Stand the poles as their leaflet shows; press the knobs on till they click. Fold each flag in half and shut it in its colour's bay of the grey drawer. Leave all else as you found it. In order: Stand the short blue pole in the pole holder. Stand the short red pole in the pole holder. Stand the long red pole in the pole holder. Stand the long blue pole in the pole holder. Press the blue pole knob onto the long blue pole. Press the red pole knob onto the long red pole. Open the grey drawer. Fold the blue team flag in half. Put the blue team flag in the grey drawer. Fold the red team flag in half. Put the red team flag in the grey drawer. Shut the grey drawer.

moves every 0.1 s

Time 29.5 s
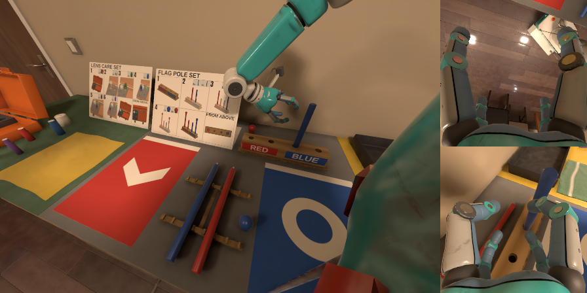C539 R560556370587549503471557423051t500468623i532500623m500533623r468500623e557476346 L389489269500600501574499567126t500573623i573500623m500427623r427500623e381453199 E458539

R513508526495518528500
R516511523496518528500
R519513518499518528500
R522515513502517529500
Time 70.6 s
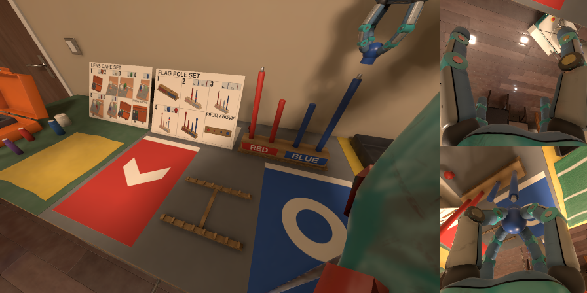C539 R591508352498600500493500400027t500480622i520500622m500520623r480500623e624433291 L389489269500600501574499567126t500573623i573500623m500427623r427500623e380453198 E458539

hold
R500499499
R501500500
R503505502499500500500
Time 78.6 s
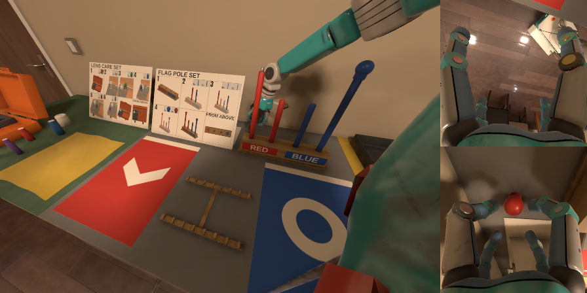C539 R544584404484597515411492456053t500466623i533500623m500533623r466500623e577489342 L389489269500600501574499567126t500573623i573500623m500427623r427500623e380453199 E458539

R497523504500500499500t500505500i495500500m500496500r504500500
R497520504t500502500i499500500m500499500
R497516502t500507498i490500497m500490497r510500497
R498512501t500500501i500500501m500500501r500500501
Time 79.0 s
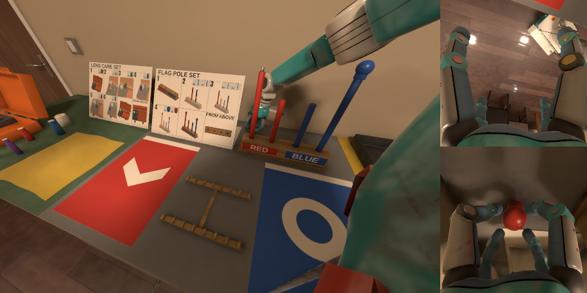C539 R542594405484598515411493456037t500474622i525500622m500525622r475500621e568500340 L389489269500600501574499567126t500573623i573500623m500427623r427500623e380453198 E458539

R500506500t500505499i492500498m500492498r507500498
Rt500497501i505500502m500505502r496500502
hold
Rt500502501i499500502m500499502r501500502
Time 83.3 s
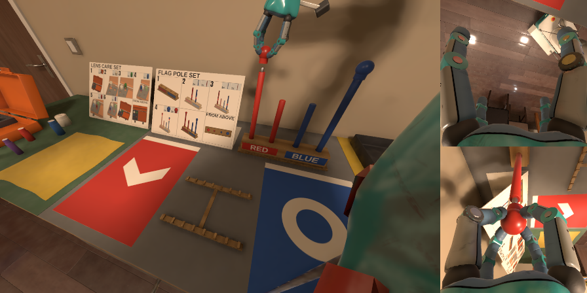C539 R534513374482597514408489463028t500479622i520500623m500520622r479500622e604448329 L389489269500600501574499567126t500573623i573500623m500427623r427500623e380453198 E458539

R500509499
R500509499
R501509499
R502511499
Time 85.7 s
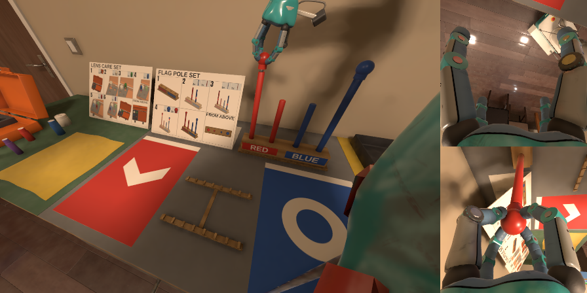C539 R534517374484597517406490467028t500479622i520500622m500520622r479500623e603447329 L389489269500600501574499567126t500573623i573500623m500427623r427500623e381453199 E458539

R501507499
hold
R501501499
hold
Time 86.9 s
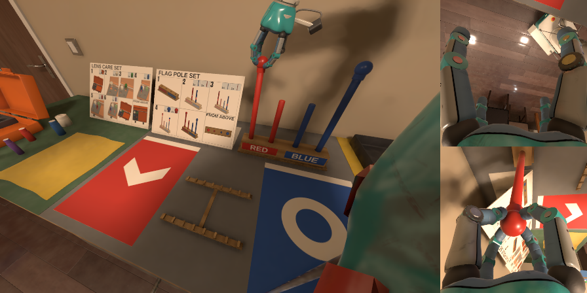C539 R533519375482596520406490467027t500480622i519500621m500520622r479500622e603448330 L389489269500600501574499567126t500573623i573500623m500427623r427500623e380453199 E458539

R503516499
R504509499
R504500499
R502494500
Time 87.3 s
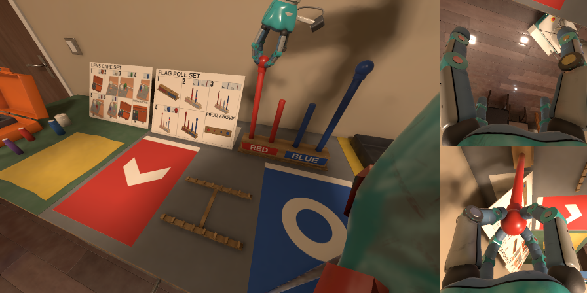C539 R534518374484597519406491467027t500480622i520500622m500520622r480500622e603448329 L389489269500600501574499567126t500573623i573500623m500427623r427500623e380453198 E458539

R501490499
R500490499i459500465
hold
hold
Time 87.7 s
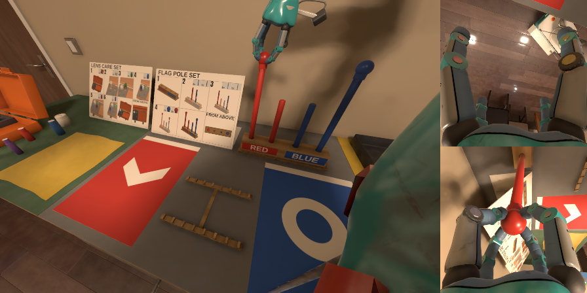C539 R534516374484597518406491467027t500480622i520500622m500520622r480500622e603447329 L389489269500600501574499567126t500573623i573500623m500427623r427500623e380453199 E458539

hold
R500499499
hold
hold
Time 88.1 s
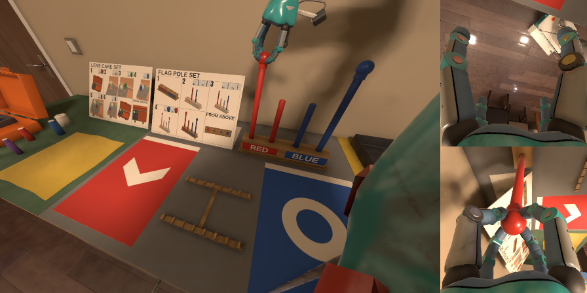C539 R534516374484597518406491467027t500480622i520500622m500520622r480500622e603447329 L389489269500600501574499567126t500573623i573500623m500427623r427500623e380453199 E458539

hold
hold
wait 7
R501503499 Lt500496500i496500500m500504500r504500500
R500507499t500523486i466500475m501466477r533500477 Lt500488500i488500500m500512500r512500500
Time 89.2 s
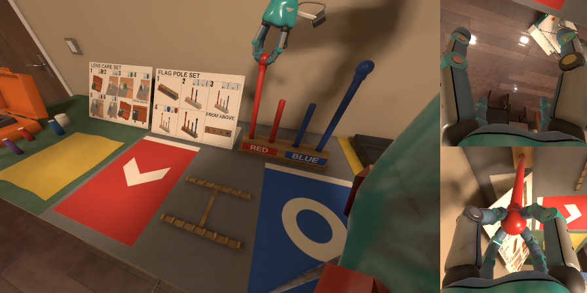C539 R534517374484597518406491467027t500480622i520500622m500520622r480500622e603448329 L389489269500600501574499567126t500571623i570500623m500430623r430500623e380453199 E458539

R500505499t500508497i486500494m500487495r513500495 Lt500488500i488500500m500512500r512500500
Rt500499500i501500500m500501500r499500500 Lt500490500i489500500m500511500r511500500
Rt500498500i502500500m500502500r498500500 Lt500493500i489500500m500511500r511500500
Lt500495500i489500500m500511500r511500500
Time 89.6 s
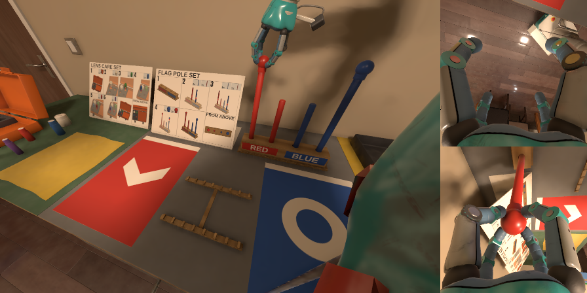C539 R534518374484597518406491467032t500477622i522500623m500523623r477500623e603448329 L389489269500600501574499567100t500557624i556500624m500444624r444500624e380453199 E458539

Lt500495500i489500500m500511500r511500500
R501496499t500497500i503500500m500503500r497500500 Lt500495500i489500500m500511500r511500500
R504481496t500488501i513500500m500512500r488500500 Lt500493500i489500500m500511500r511500500
R505465491t500487501i514500500m500512500r488500500 Lt500492500i488500500m500512500r512500500
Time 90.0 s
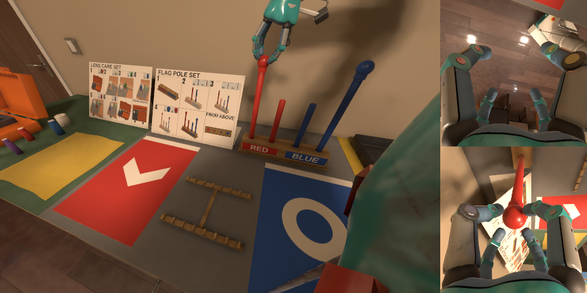C539 R535513373484597518406491467044t500471622i528500623m500528623r472500623e604447328 L389489269500600501574499567081t500551624i543500624m500457624r457500624e381453198 E458539

R491465482499501497500t500492501i510500500m500509500r491500500 Lt500491500i490500500m500510500r510500500
R472475473497502495500i504500500 Lt500491500i495500500m500505500r505500500
R457485469497503496500 Lt500491500i496500500m500504500r504500500
R451492469498504499500 Lt500497500i494500499m500506499r506500499
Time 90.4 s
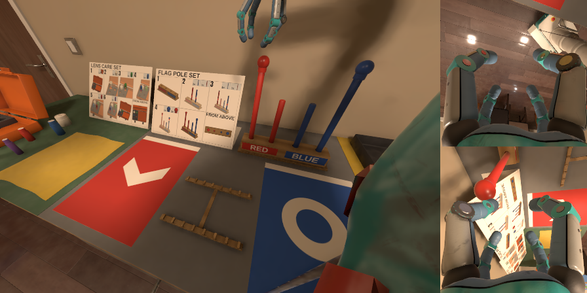C539 R521504362490598515405494471055t500465623i535500623m500534623r465500623e598446332 L389489269500600501574499567063t500540624i536500624m500464624r464500624e381453198 E458539

R450494468500503502500e466499519 Lt500487497i478500493m500522493r522500493
R451492467502501505500 Lt500497499i498500499m500502499r502500499
R453492468502498505500 Lt500487497i488500496m500512496r512500496
R456495471502496503500 Lt500501501i511500503m500489503r489500503
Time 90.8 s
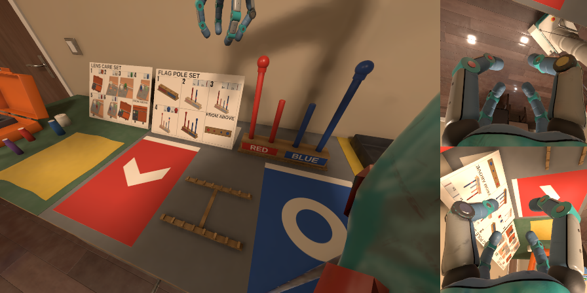C539 R500502349485597517405490470056t500466623i535500623m500535623r465500623e583446340 L389489269500600501574499567042t500531622i525500621m500475621r475500621e380453199 E458539

R461496476
R469496481501498500500
R483497488
R495498495500499500500
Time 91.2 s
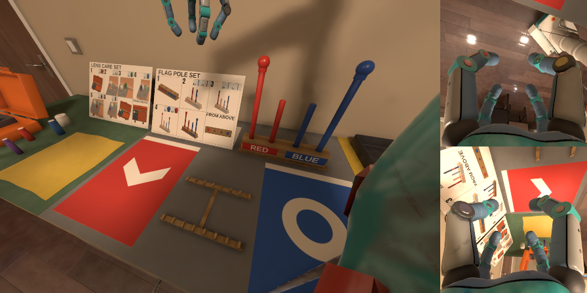C539 R489501342484597518406491468056t500466623i535500623m500535623r465500623e569447343 L389489269500600501574499567054t500534623i534500623m500466623r466500623e381453198 E458539

hold
hold
hold
hold
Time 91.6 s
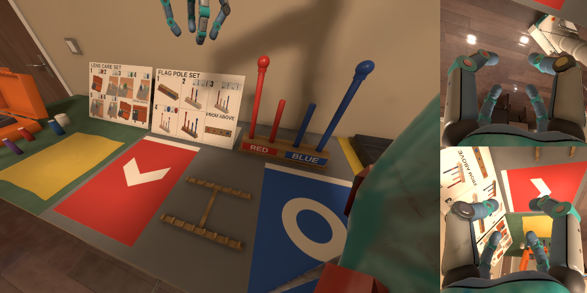C539 R489501342484597518406491467056t500466623i535500623m500535623r465500623e569447343 L389489269500600501574499567055t500534623i535500623m500465623r465500623e381453198 E458539

L501498498
L502497498
hold
hold
hold
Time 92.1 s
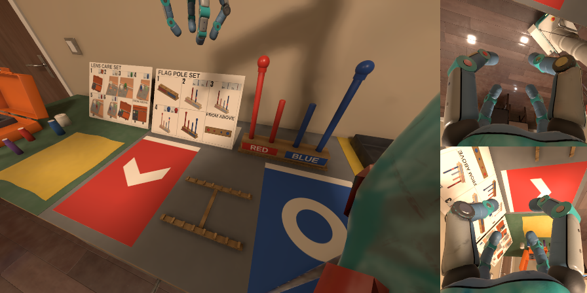C539 R489501342484597518406491467056t500466623i535500623m500535623r465500623e569447343 L389489269500600501574499567055t500534623i535500623m500465623r465500623e380453198 E458539

B500500498
B500500492
B500500481
B500500470
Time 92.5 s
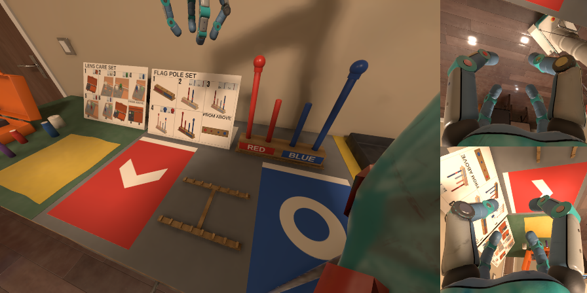C539 R489501342484597518406491467056t500466623i535500623m500535623r465500623e568447344 L389489269500600501574499567055t500534623i535500623m500465623r465500623e381453197 E458539

R503498499 L502498500 B500499462
B500497455
B500496447
L500500501 B500494439
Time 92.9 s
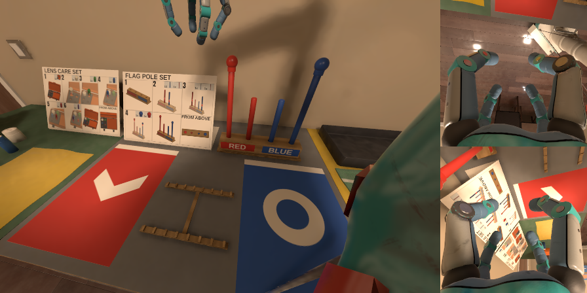C539 R489501342484597518406491467056t500466623i535500623m500535623r465500623e567447345 L389488269500600501574499567055t500534623i535500623m500465623r465500623e381453196 E458539

B500493434
R501499500 B500490430
R501499500 B500488426
R501499500 B500485423
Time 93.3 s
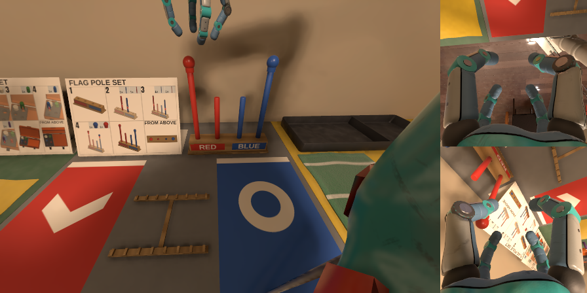C539 R490501342484597518406491467056t500466623i535500623m500535623r465500623e569447343 L389489269500600501574499567055t500534623i535500623m500465623r465500623e380453199 E458539

L501499501 B500483423
B501480423
B501478425
L500499501 B500475431
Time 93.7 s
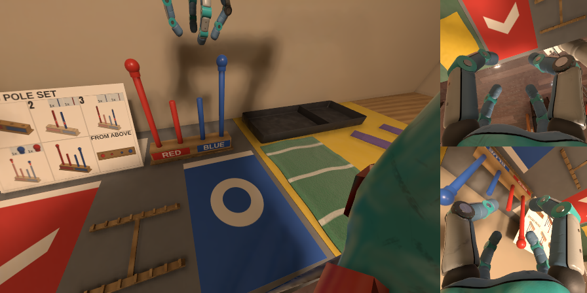C539 R490501342484597518406491467056t500466623i535500623m500535623r465500623e567447344 L390489269500600501574499567055t500534623i535500623m500465623r465500623e381453195 E458539

B499472435
B499470435
B499467439
B499464448
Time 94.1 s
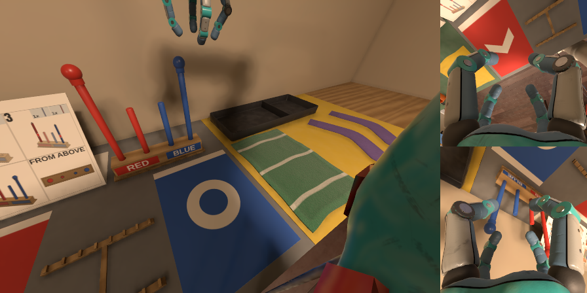C539 R490501342484597518406491467056t500466623i535500623m500535623r465500623e567447344 L390488269500600501574499567055t500534623i535500623m500465623r465500623e381453196 E458539

B498462457
B498460467
B497458473
R501498500 L501498498 B497456480
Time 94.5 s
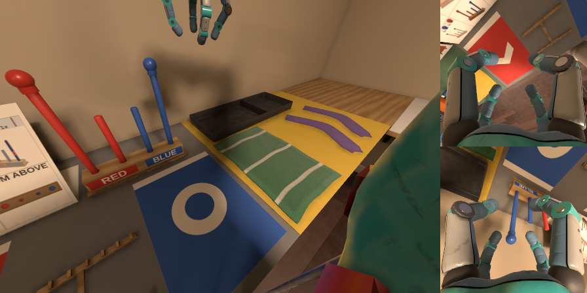C539 R490501342484597518406491467056t500466623i535500623m500535623r465500623e570447343 L390489270500600501574499567055t500534623i535500623m500465623r465500623e381453199 E458539

R500499500 B496455488
B495454496
B492454499
B485454494
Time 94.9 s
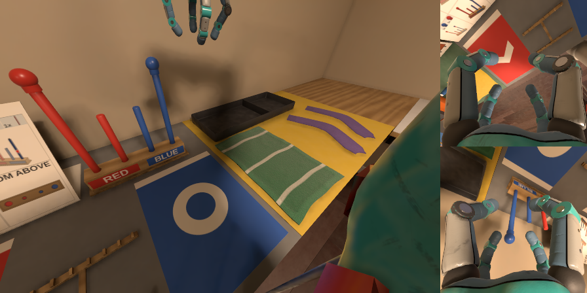C540 R490501342484597518406491467056t500466623i535500623m500535623r465500623e570447343 L389489269500600501574499567055t500534623i535500623m500465623r465500623e380453199 E458539

B475457478
B467458472
L504497498 B458459470
B450460468
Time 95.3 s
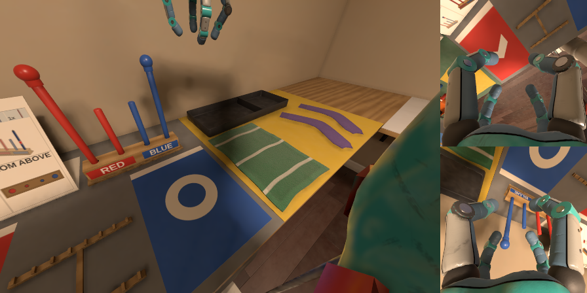C540 R490501342484597518406491467056t500466623i535500623m500535623r465500623e568446344 L390489269500600501574499567055t500534623i535500623m500465623r465500623e379453200 E458539

B443461467
B437462466
B432464465
B428465465
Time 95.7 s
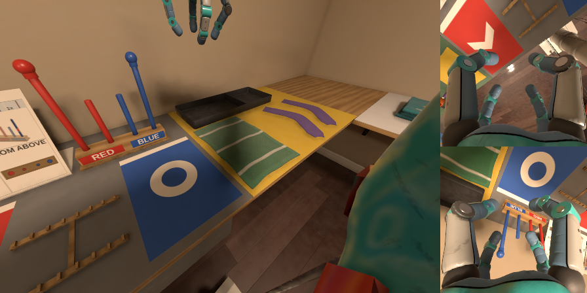C539 R490501342484597518406491467056t500466623i535500623m500535623r465500623e567446346 L390488269500600501574499567055t500534623i535500623m500465623r465500623e378453201 E458539

B427466464
B427467464
B429468464
B431469464
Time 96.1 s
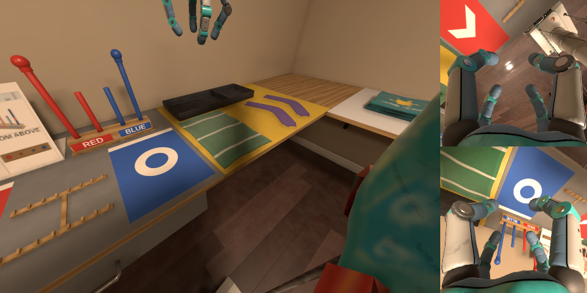C539 R490501342484597518406491467056t500466623i535500623m500535623r465500623e567447346 L390488269500600501574499567055t500534623i535500623m500465623r465500623e378453201 E458539

B436470465
B442471465
B450471466
B458472467
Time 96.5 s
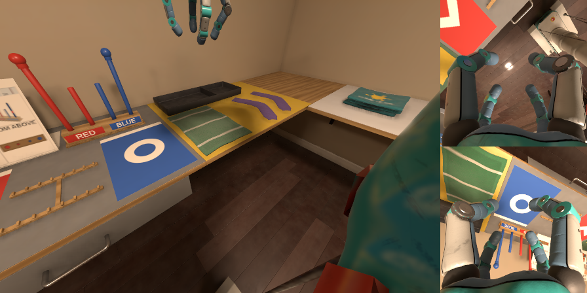C539 R490501342484597518406491467056t500466623i535500623m500535623r465500623e568447345 L390488269500600501574499567055t500534623i535500623m500465623r465500623e379453200 E458539

L499500501 B467472468
B477472468
B487472470
hold
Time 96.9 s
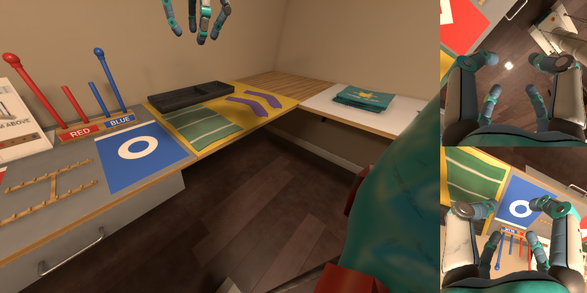C539 R489501342484597518406491467056t500466623i535500623m500535623r465500623e568447344 L389488269500600501574499567055t500534623i535500623m500465623r465500623e380453198 E458539

hold
hold
R499499498
R500497496 L500498495
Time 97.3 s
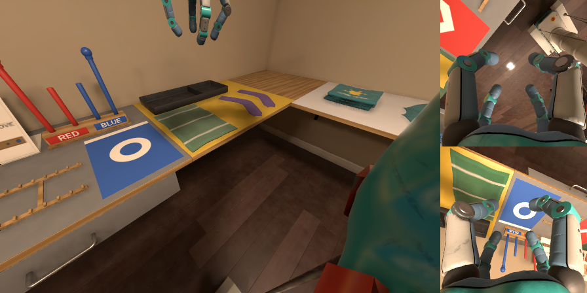C539 R489501342484597518406491467056t500466623i535500623m500535623r465500623e570447343 L390489269500600501574499567055t500534623i535500623m500465623r465500623e381453198 E458539

hold
hold
hold
hold
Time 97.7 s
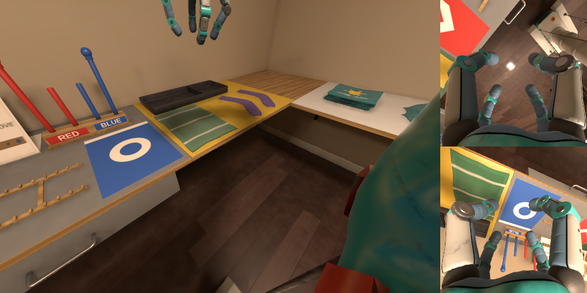C539 R489501342484597518406491467056t500466623i535500623m500535623r465500623e570447343 L389489269500600501574499567055t500534623i535500623m500465623r465500623e381453198 E458539

B500500500
E510499
E535497
E568495
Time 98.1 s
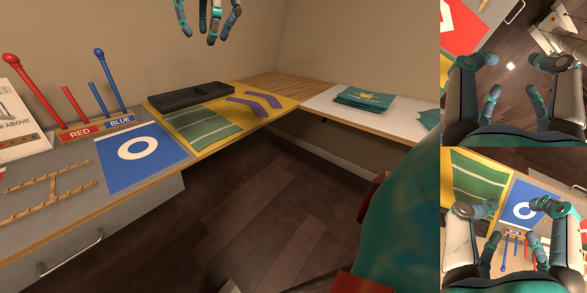C539 R498501343485597519404491475056t500466623i535500623m500535623r465500623e578447337 L393489277500600501579499561055t500534623i535500623m500465623r465500623e378453208 E462539

E599493
E617492
E619492
E602493
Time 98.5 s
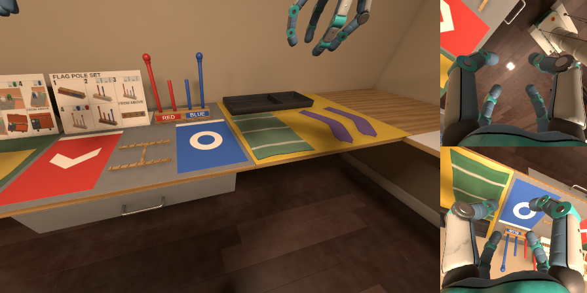C537 R551502330496597524403491522056t500466623i535500623m500535623r465500623e619447289 L427489321500600501598499518055t500534623i535500623m500465623r465500623e382454265 E490537

E569495
hold
hold
hold
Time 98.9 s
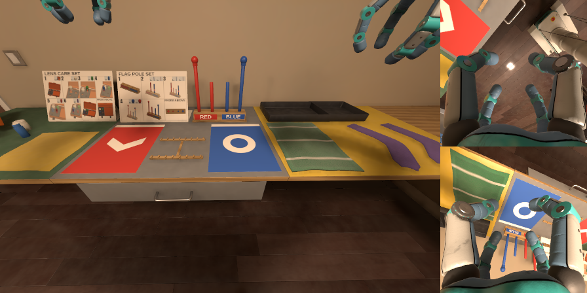C536 R568502320500597524408491538056t500466623i535500623m500535623r465500623e628448267 L444490332501600501600499500055t500534623i535500623m500465623r465500623e391454285 E500536

hold
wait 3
L501499499
L504502499500498498500
L509508499499496495500
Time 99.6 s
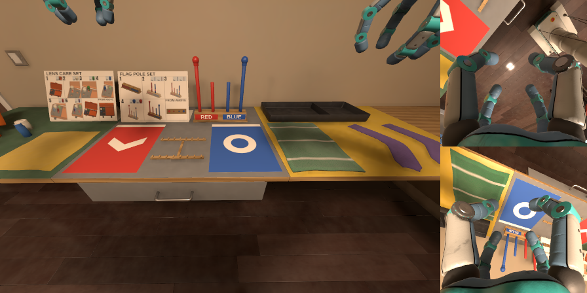C536 R568502320500597524408491539056t500466623i535500623m500535623r465500623e628448267 L445490332502600501600498501055t500534623i535500623m500465623r465500623e391454286 E500536

L515513499498494492500
L520518500496491489500
L526522499495488486500
L531526498493485483500
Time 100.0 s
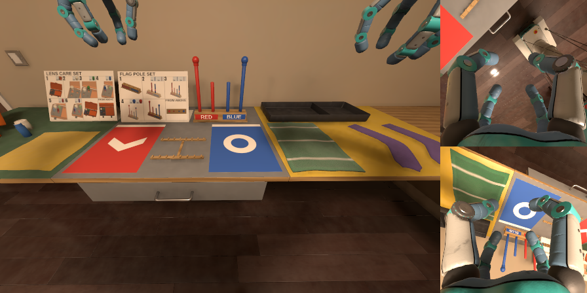C536 R568502320500597524408491539056t500466623i535500623m500535623r465500623e628448267 L454498332517598496598483514055t500534623i535500623m500465623r465500623e391461287 E500536

L535527497491482480500e501526502
L539527497488478478500
L542526497485474476500
L543525497481471475500
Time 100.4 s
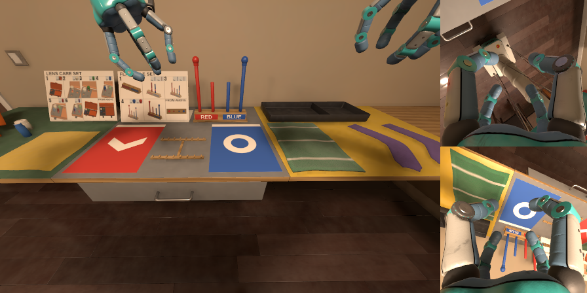C536 R568502320500597524408491539056t500466623i535500623m500535623r465500623e628448267 L469509332545589491582463543055t500534623i535500623m500465623r465500623e392474288 E500536

L542522498476469473500
L540519501472466472500
L536517505468464471500e502544488
L529516509464462471500
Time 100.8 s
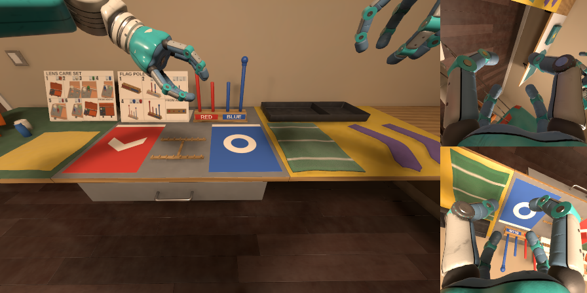C536 R568502320500597524408491539056t500466623i535500623m500535623r465500623e628448267 L488518332580560493534464587055t500534623i535500623m500465623r465500623e393493284 E500536

L521517514460461471500
L512520518457461470500
L502524521455461469500
L491530521454460468500
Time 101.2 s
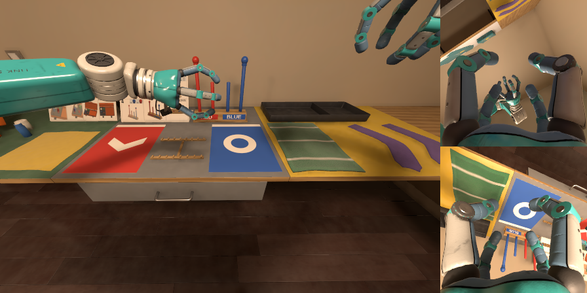C536 R568502320500597524408491539056t500466623i535500623m500535623r465500623e628448267 L496526340595523520475523594055t500534623i535500623m500465623r465500623e395512275 E500536

L482538519453460467500e507546463
L474546515454461467500e510544461
L468554509456462468500
L465559500458462469500e510533460
